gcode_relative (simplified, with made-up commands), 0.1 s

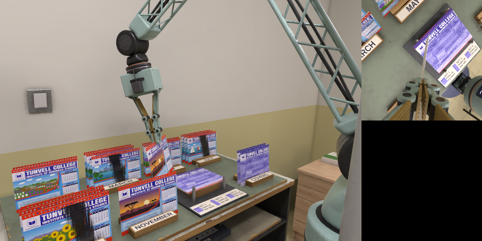R 617 224 251, -21 -14 -97, -77 -58 25, 0. Camera -147 731 498, 76 -62 -20, -63 -78 2

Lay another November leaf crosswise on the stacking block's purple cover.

G91 G1 X4.2 Y-11.3 Z-1.1 A-0.5 B0.5 C4.1 S0.0
